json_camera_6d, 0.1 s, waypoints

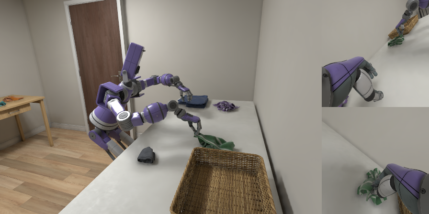R 219 154 1199, 26 94 24, 94 -18 -30, 0, tips 15 43 124, 23 55 127, 6 44 122, -13 47 121. L 219 -60 1698, 21 97 10, -61 6 79, 47, tips 15 -16 124, 21 -78 125, 4 -78 125, -13 -78 122. Base. Camera 1393, -5 -95 -30
{"right": {"position": [0.219, 0.154, 1.199], "rotation": [0.238, -0.302, 0.923, 0.937, -0.180, -0.300], "gripper": 0.000, "thumb": [0.015, 0.043, 0.124], "index": [0.023, 0.055, 0.127], "middle": [0.006, 0.044, 0.122], "ring": [-0.013, 0.047, 0.121]}, "left": {"position": [0.219, -0.060, 1.698], "rotation": [-0.763, 0.226, -0.605, -0.610, 0.055, 0.790], "gripper": 0.047, "thumb": [0.015, -0.016, 0.124], "index": [0.021, -0.078, 0.125], "middle": [0.004, -0.078, 0.125], "ring": [-0.013, -0.078, 0.122]}, "base": [0.000, 0.000, 0.000]}

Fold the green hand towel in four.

{"right": {"position": [0.216, 0.131, 1.199], "rotation": [0.216, -0.303, 0.928, 0.935, -0.208, -0.285], "gripper": 0.000, "thumb": [0.021, 0.082, 0.101], "index": [0.018, 0.025, 0.112], "middle": [0.005, 0.040, 0.119], "ring": [-0.013, 0.048, 0.122]}, "left": {"position": [0.219, -0.060, 1.698], "rotation": [-0.761, 0.229, -0.608, -0.612, 0.058, 0.788], "gripper": 0.047, "thumb": [0.015, -0.016, 0.124], "index": [0.021, -0.078, 0.125], "middle": [0.004, -0.077, 0.125], "ring": [-0.013, -0.079, 0.122]}, "base": [0.000, 0.000, 0.000]}
